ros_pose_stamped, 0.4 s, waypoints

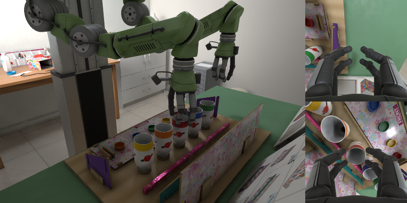R 510 -14 961, 0 0 -100, -81 58 0, 47, tips 18 -31 147, 18 31 147, -18 31 147, -18 -32 147. L 466 339 999, 0 0 -100, 0 100 0, 19, tips 18 18 146, 18 -17 146, -18 -18 146, -18 17 146. Base. Camera 841 -478 1257, -64 66 -40, 72 70 -1
right_pose: {position: {x: 0.5098, y: -0.0139, z: 0.9612}, orientation: {x: 0.458, y: -0.889, z: 0.001, w: 0.001}}
right_gripper: {position: 0.0467}
right_thumb: {thumb_x: 0.0184, thumb_y: -0.0313, thumb_z: 0.1468}
right_index: {index_x: 0.0184, index_y: 0.0315, index_z: 0.1469}
right_middle: {middle_x: -0.0184, middle_y: 0.0315, middle_z: 0.1469}
right_ring: {ring_x: -0.0184, ring_y: -0.0315, ring_z: 0.1468}
left_pose: {position: {x: 0.4660, y: 0.3392, z: 0.9986}, orientation: {x: 0.002, y: 1.000, z: -0.001, w: 0.001}}
left_gripper: {position: 0.0193}
left_thumb: {thumb_x: 0.0184, thumb_y: 0.0179, thumb_z: 0.1465}
left_index: {index_x: 0.0184, index_y: -0.0174, index_z: 0.1463}
left_middle: {middle_x: -0.0184, middle_y: -0.0176, middle_z: 0.1463}
left_ring: {ring_x: -0.0184, ring_y: 0.0175, ring_z: 0.1463}
base: {forward: 0.0000, left: 0.0000, turn_left: 0.000}

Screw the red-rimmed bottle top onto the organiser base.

right_pose: {position: {x: 0.5097, y: -0.0141, z: 0.9520}, orientation: {x: 0.452, y: -0.892, z: 0.001, w: 0.000}}
right_gripper: {position: 0.0226}
right_thumb: {thumb_x: 0.0184, thumb_y: -0.0255, thumb_z: 0.1467}
right_index: {index_x: 0.0184, index_y: 0.0249, index_z: 0.1465}
right_middle: {middle_x: -0.0184, middle_y: 0.0249, middle_z: 0.1465}
right_ring: {ring_x: -0.0184, ring_y: -0.0249, ring_z: 0.1465}
left_pose: {position: {x: 0.4667, y: 0.3396, z: 0.9980}, orientation: {x: 0.002, y: 1.000, z: -0.001, w: 0.001}}
left_gripper: {position: 0.0195}
left_thumb: {thumb_x: 0.0184, thumb_y: 0.0181, thumb_z: 0.1459}
left_index: {index_x: 0.0184, index_y: -0.0178, index_z: 0.1464}
left_middle: {middle_x: -0.0184, middle_y: -0.0179, middle_z: 0.1462}
left_ring: {ring_x: -0.0184, ring_y: 0.0178, ring_z: 0.1464}
